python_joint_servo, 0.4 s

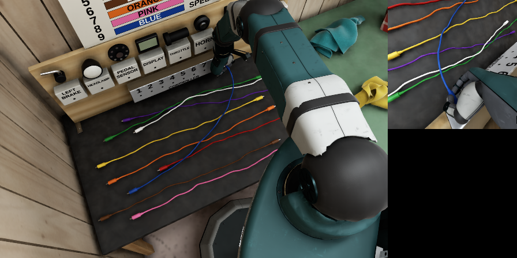R joints 55 91 54 24 -116, 383 -529 59, -21 -65 -73, 46 59 -66, 0, tips 19 36 106, 19 57 107, 7 46 63. Torso joints 935. Base. Camera 188 181 990, 21 -39 -90, -92 -39 -4
arm.servo_j([0.963, 1.582, 0.945, 0.422, -2.018])
arm.gripper.move(0.000)
arm.move_thumb(0.019, 0.036, 0.106)
arm.move_index(0.019, 0.057, 0.107)
arm.move_middle(0.007, 0.046, 0.063)
torso.move(0.935)
base.move(0.000, 0.000, 0.000)

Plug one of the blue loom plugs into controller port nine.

arm.servo_j([0.961, 1.601, 0.887, 0.454, -2.015])
arm.move_thumb(0.020, 0.052, 0.097)
arm.move_index(0.023, 0.040, 0.095)
arm.move_middle(0.007, 0.045, 0.063)
